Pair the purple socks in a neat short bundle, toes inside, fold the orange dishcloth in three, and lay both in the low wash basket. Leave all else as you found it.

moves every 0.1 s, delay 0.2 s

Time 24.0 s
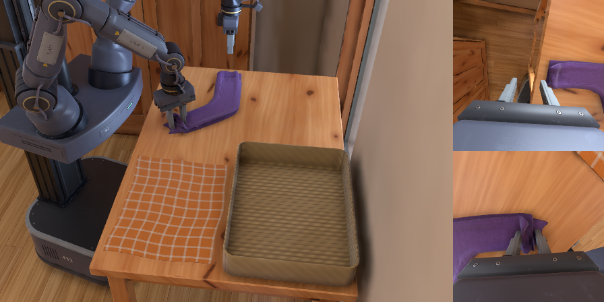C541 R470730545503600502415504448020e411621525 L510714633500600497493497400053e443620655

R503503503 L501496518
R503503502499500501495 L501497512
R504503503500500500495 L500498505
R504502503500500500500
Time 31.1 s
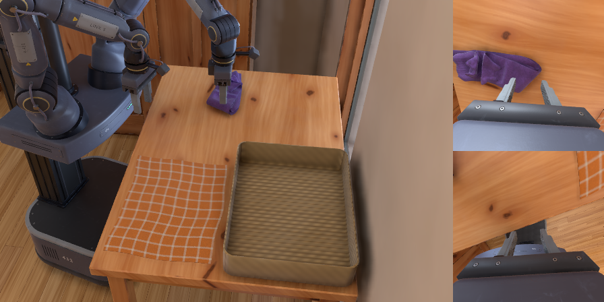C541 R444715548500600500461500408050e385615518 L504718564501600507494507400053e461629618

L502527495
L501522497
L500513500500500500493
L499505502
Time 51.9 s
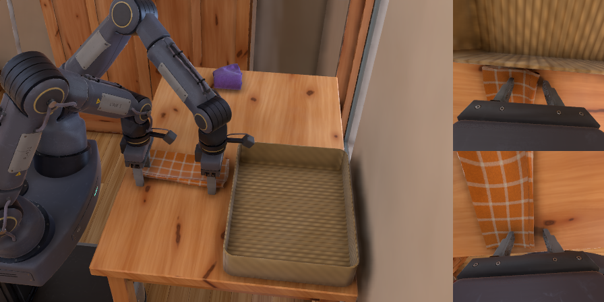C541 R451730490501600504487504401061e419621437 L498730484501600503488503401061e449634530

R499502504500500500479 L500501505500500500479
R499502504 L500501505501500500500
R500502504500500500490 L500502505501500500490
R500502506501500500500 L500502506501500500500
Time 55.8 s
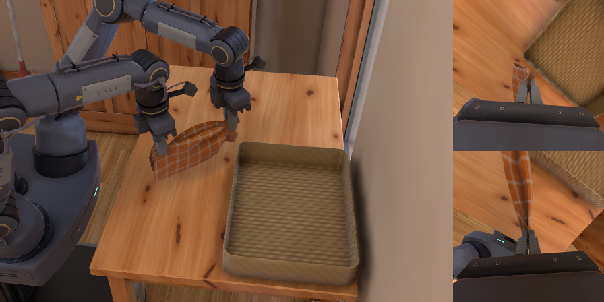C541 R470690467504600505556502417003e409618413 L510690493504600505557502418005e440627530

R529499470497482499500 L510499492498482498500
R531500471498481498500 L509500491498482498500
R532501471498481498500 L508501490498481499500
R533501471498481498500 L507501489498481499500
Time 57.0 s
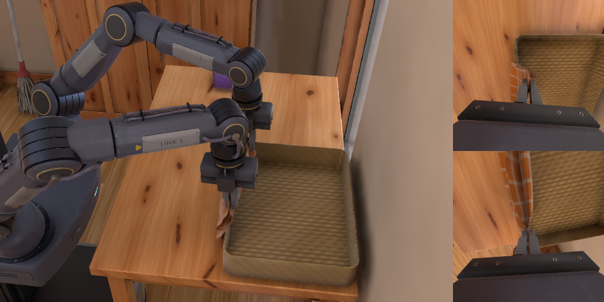C541 R512700432506600500598494484003e434635407 L520700479507600500599494484005e448634517

R518537495499497499500 L513537497500497500500e518520495
R519535497 L518535498
R520530498 L521529498
R521524498 L521524498
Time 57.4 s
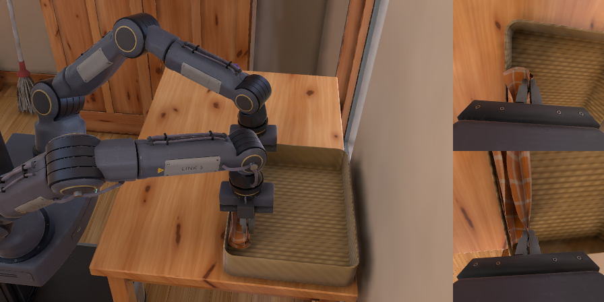C541 R521716430506600499599494491003e443644408 L526716477507600500599493491005e454642515

R521519498 L520519499
R516512498 L516513499
R510507499500500499527 L511508499500500499525
R505501499 L505502500
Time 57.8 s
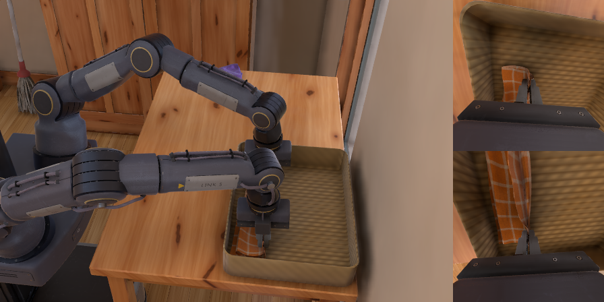C541 R529725429506600499599494490003e450653411 L535725476506600500599494491005e461652511

R504499500500500499540 L504498501500500499540
R507497499499500498540 L507497500500500498540
R510497499499499496540 L510497499499500496535
R514496499499500493500 L514496498499500494500
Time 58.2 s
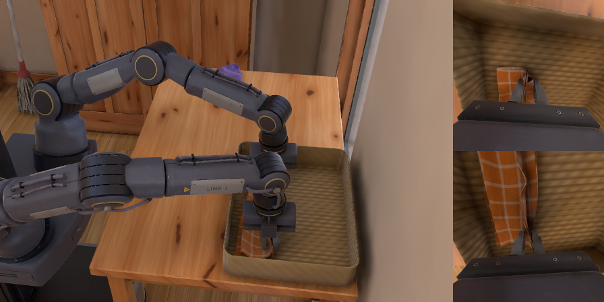C541 R532725428508600499599492490029e451655412 L538725476508600500599492491035e462655510

R515496499499500492500 L515495498499500492500
R510497500 L509497498499500494500
R503498500500500498500 L502498500
R499499500500500499500
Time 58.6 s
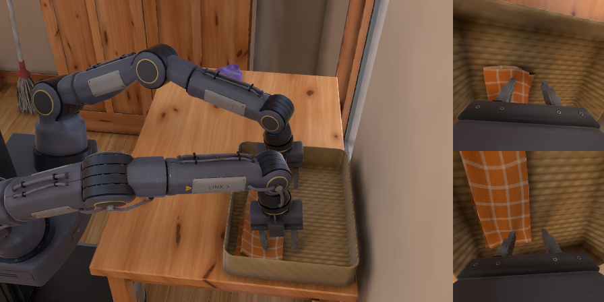C541 R538724428516599498598483491055e452656413 L543724475517599498598483491055e462656510

hold
hold
hold
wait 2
R499499501
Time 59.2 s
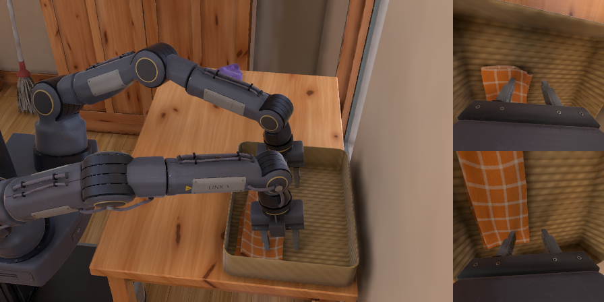C541 R538724428517598498598483491055e452655412 L543724475517598498598483491055e462655510

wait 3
R502496500500500498500 L503495500500500498500
R505491500500500496500 L507489500500500495500
R508479500499500493500 L508477500499500493500
R507469499499500492500 L507466502499501492500
R500462499499500494500 L501461509502503493500
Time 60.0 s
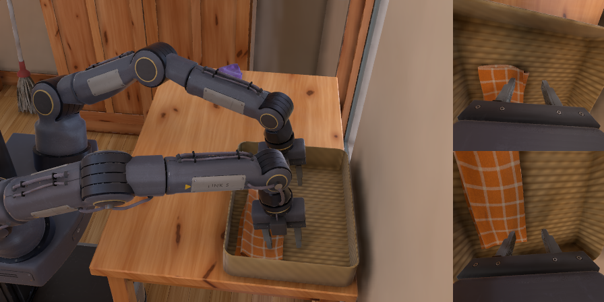C541 R540720428523597498597477491055e451653413 L546719475523597497597477491055e461653510

R491460500500500497504 L495461517504506496500
R480464500500500501500 L490467529507510499500
R472470499500500504506e484483492 L486476539510513502503
R467477498501500506500 L485484544511514503500
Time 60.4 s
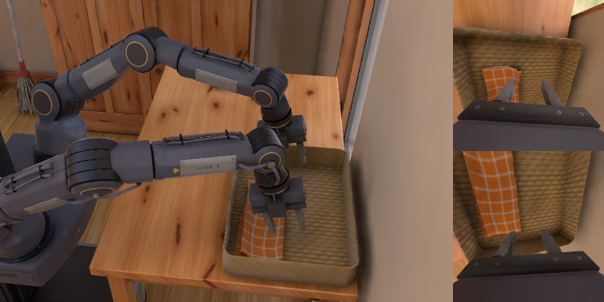C541 R537704427527596497596473491056e445645412 L545704482529596500594471481055e456644514

R465482498501500507503 L485489545511514504500
R462488498501500508500 L484494545511515505500
R462492498501500508503 L484498544511515505503
R460494498501500509500 L484500545511514505500
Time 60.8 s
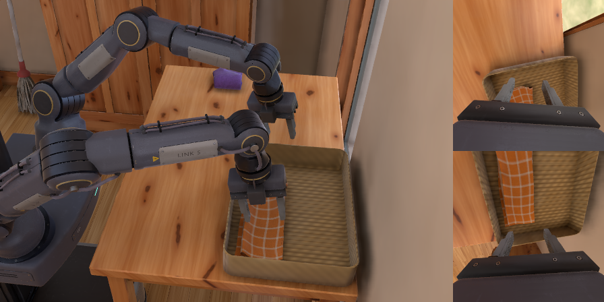C541 R523696426518598498598482491064e436637407 L539699501525596510589481458058e451636523

R461494498501500508500 L485501544511514505500
R462495498501500508500 L485501546511515506500
R466495498501500508503 L484501544510515506500
R473496499501500506500 L484501545510514507500e492494521
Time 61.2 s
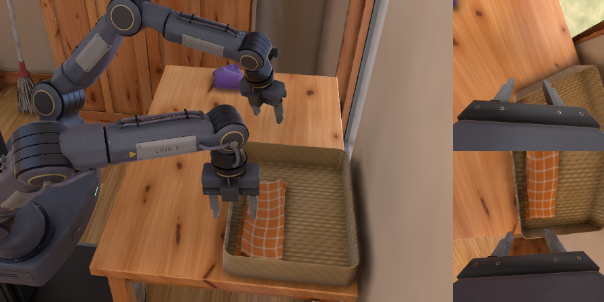C541 R507694425507600499599493491067e428631403 L533699520521596520578496437061e446631531

R482498499500500504500 L485500544510514507503e493496519
R491499499 L485500545510514508500
L485501544510514508504
L484501545509514508500
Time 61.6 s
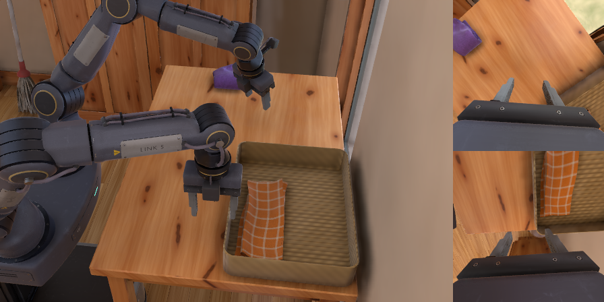C541 R499694425500600500600500491070e424629402 L526700539517594530562514423061e442629539

L484500544509514508500
L484500545509514509500
L484501545509514510503
L485504545509514510500
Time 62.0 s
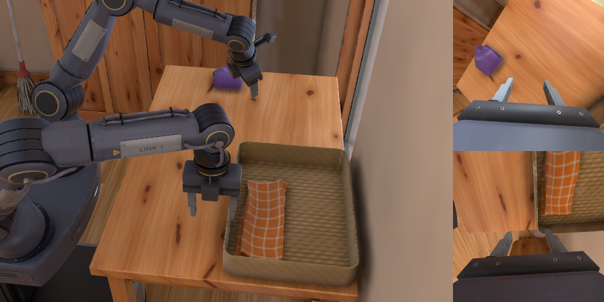C541 R499693425500600500600500491070e424629402 L520700558512591539542531415065e437627545

L485507544509514510500
L484512545509513510500
L485515544508513510500
L486517541508512510500
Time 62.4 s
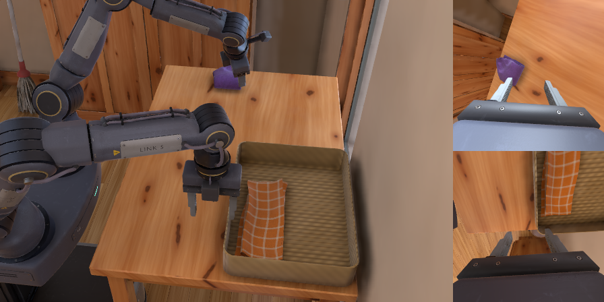C541 R499693425500600500600500491070e424629402 L514704577508587549519547414068e435626551

L486517539507511510503
L489513530505509508500
L493508519503506505500
L496503509502503503500
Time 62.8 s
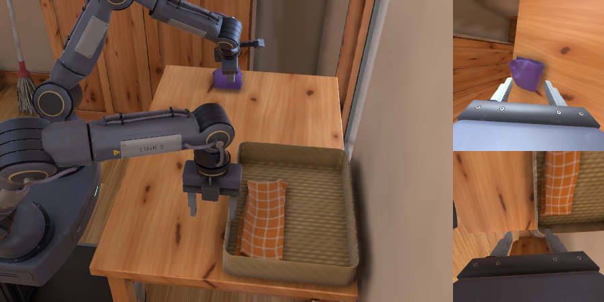C541 R499693425500600500600500491070e424629402 L509711593504583556498556417068e435628554

hold
L499499499
hold
hold
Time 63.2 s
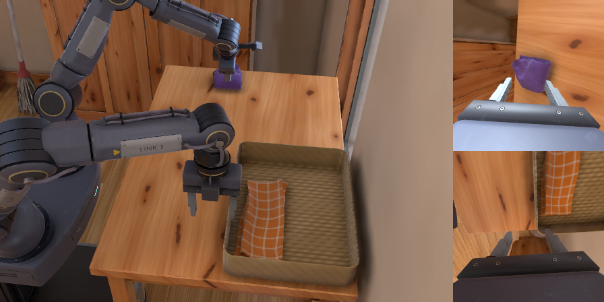C541 R499693425500600500600500491070e424629402 L508712595504582557494557418071e436628555

hold
L498506499
L498514498
L498522498
L499524498
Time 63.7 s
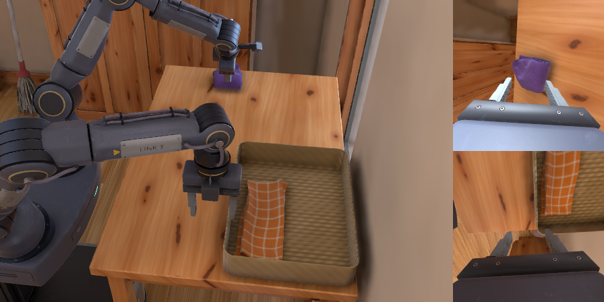C541 R499693425500600500600500491070e424629402 L507714595504582557494557418071e437629555

L499520498
L499512499500500499485
L499505500
L499502501500500500471
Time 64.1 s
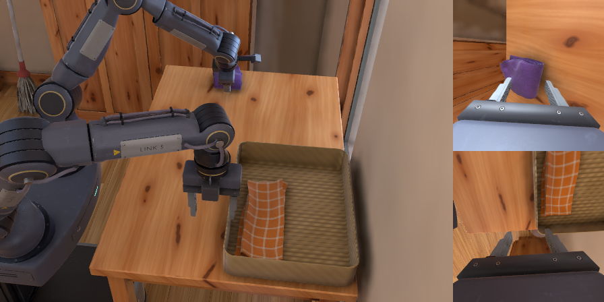C541 R499693425500600500600500491070e424629402 L507723594504582557494557418071e440631554

L499502502
L499502504500500500460
L499503505500500500460
L500503506500500500460
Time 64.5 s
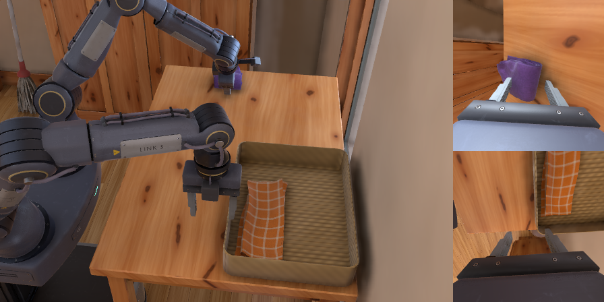C541 R499693425500600500600500491070e424629402 L507724595504582557494557418067e441632555

L500503506500500500490
L500503505500500500490
L499503505500500500490
L499503505500500500490
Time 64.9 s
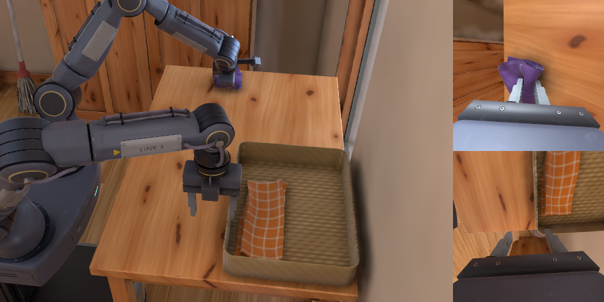C541 R499693425500600500600500491070e424629402 L508726597504582557494557418020e442633555

L499503505500500499490
L499503504500500500493
L499503503500500500493
L499503501500500500494
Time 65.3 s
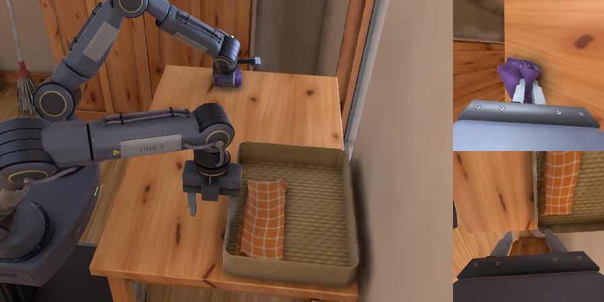C541 R499693425500600500600500491070e424629402 L508727599504582557494557418013e442634556

L499503500500500500494
L499503500500500500494
L499503500499500500494
hold
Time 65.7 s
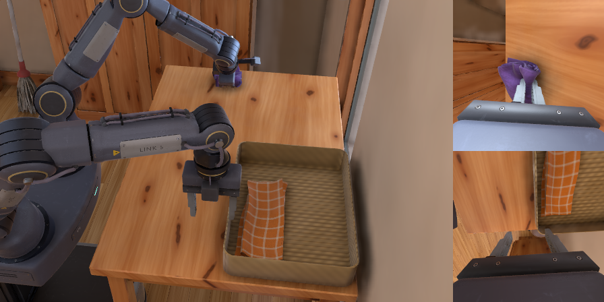C541 R499693425500600500600500491070e424629402 L508727600504581558494558419011e442634556

hold
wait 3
L498498500
L499491500500501500500
L500481499500503500500
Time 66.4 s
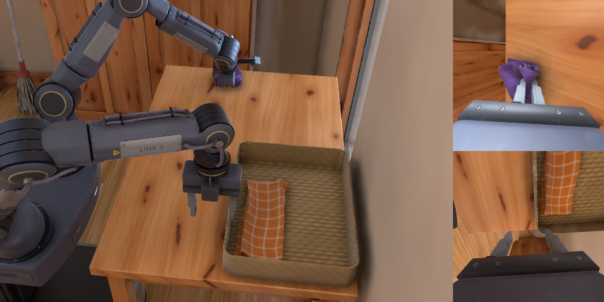C541 R499693425500600500600500491070e424629402 L508726600504582558494558419011e442633556

L501470497500506500500
R498499500 L503463491500509500500
L506462486500511500500
L510461481501513500500
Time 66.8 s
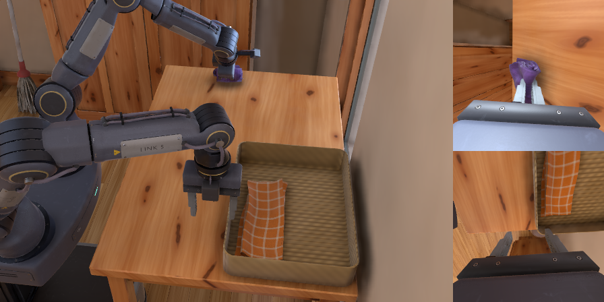C541 R499693425500600500600500491070e424629402 L509716599509582557488557419011e436629556

L510461480501515500500
L511463478502515499500
L509466481502514499500
L508474485502511500500
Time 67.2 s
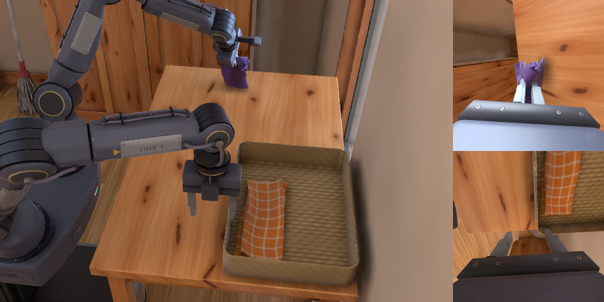C541 R499693425500600500600500491070e424629402 L513700590521581555472558424011e428624555

L504483491501507500500
L502492495
hold
L499499500501501500500
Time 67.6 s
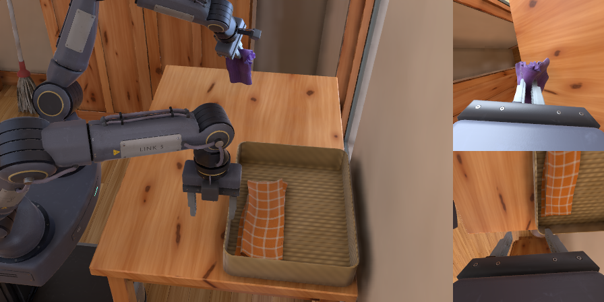C541 R499693425500600500600500491070e424629402 L516692586527580553464560428011e425622555

L499499500
hold
hold
hold
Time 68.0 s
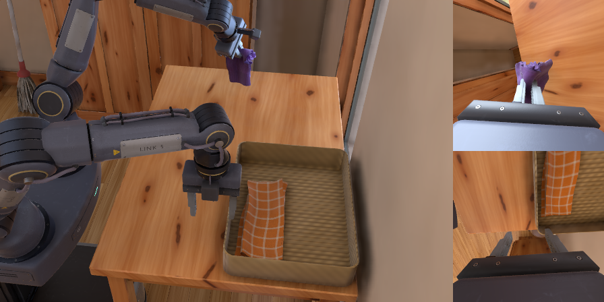C541 R499693425500600500600500491070e424629402 L516692586527580553463560429011e425622555

hold
hold
hold
hold
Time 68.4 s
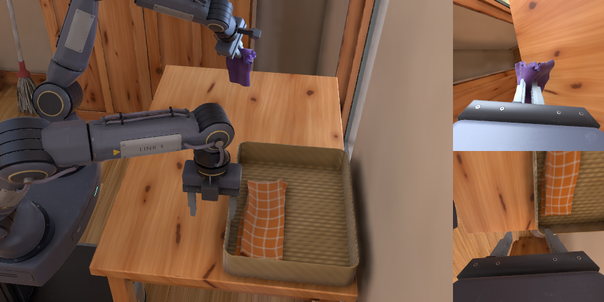C541 R499693425500600500600500491070e424629402 L516692586527580553463560429011e425622555

hold
hold
hold
hold
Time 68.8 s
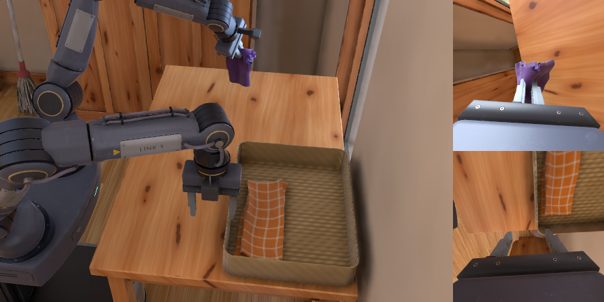C541 R499693425500600500600500491070e424629402 L516692586527580553463560429011e425622555

hold
hold
hold
hold
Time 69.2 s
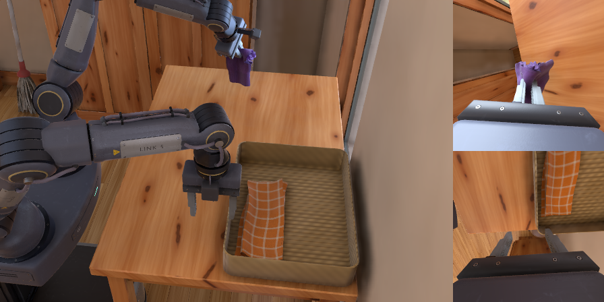C541 R499693425500600500600500491070e424629402 L516692586527580553463560429011e425622555

hold
L500499499
L503497493500503500500
L507495484500506500500
L514492472500511500500
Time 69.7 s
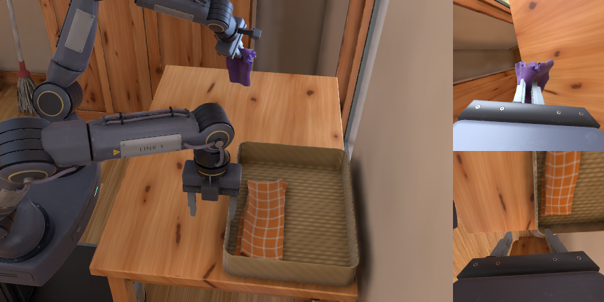C541 R499693425500600500600500491070e424629402 L517692585528580553463560429011e425622554

L520490462500515500500
L525488454500518500500
L525487453501519499500e510504496
L526487452502520498500
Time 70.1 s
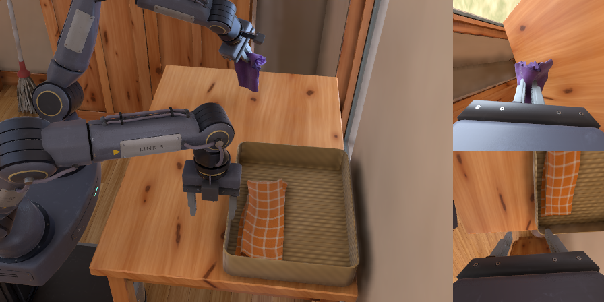C541 R499693425500600500600500491070e424629402 L525688570538580546449560438011e427622552

L526488453502519498500
L527491450501518499500
L527493450501518499500
L527496450500518500500
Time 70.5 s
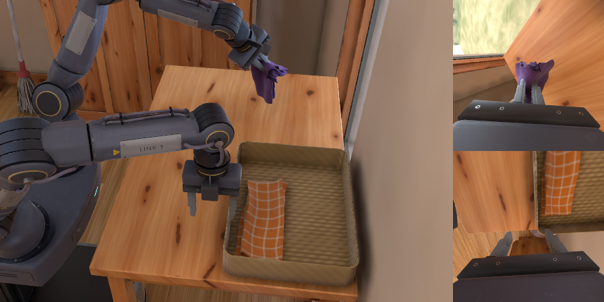C541 R499693425500600500600500491070e424629402 L536684549550579536436562454010e432624549

L526498450500517500500
L528499448500517499500
L527498449500516498500
L527498450500516498500
